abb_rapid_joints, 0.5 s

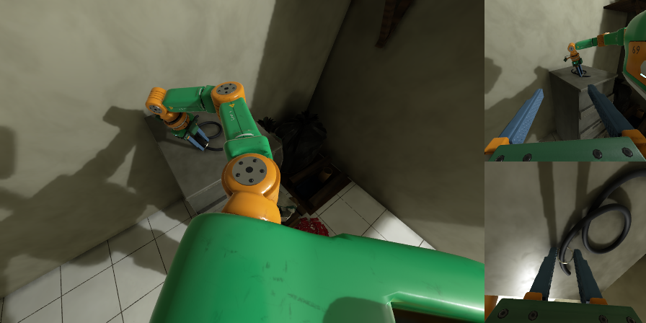R joints 83 74 -92 75 -105 96 18, 311 -485 24, -28 -24 -93, -24 -92 31, 30. L joints -14 46 27 121 133 -76 119, 314 102 205, 20 -98 -9, -98 -21 4, 80. Torso joints 820. Camera 96 -99 495, 9 -57 -81, -98 -18 2
T_ROB_R: MoveAbsJ [82.9,74.4,-92.4,74.7,-104.6,96.0,17.6], vmax, fine, tool0;
T_ROB_R: g_MoveTo 29.7;
T_ROB_L: MoveAbsJ [-14.4,45.9,27.5,120.7,132.9,-75.9,118.6], vmax, fine, tool0;
T_ROB_L: g_MoveTo 80.0;
Set_torso [820.4];

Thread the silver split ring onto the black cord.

T_ROB_R: MoveAbsJ [83.0,74.2,-92.3,75.1,-104.6,96.4,17.3], vmax, fine, tool0;
T_ROB_R: g_MoveTo 42.7;
T_ROB_L: MoveAbsJ [-14.2,45.9,27.3,120.1,132.9,-76.1,118.4], vmax, fine, tool0;
